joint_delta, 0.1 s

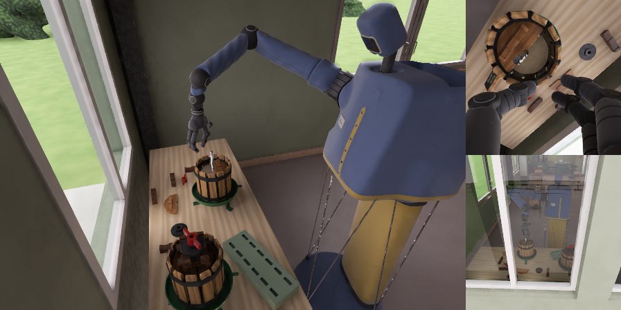R joints 118 42 -123 105 -71 14 101, 779 -298 400, 5 0 -100, 66 75 3, 30, tips 0 -23 177, 15 36 178, -15 25 178. Torso joints 781. Base. Camera 675 915 1095, -5 -84 -54, -100 8 -4

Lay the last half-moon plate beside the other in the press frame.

R500500500500500500500499t500500500i500500500m500500500 B508457536
